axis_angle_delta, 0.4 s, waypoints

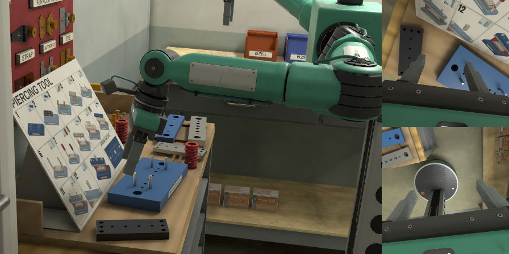R 411 -200 341, 0 1 -100, 0 -100 -1, 110. L 523 622 135, 27 8 -96, 31 -95 1, 72. Base. Camera 253 1670 566, 13 -94 -31, -99 -16 6

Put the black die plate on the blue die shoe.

right position: 0.0 0.0 -0.1
left position: -3.4 8.7 -6.9; rotation: 0.37 -0.93 0.08 5.3; gripper: 6.9
base: 0.0 0.0 0.0
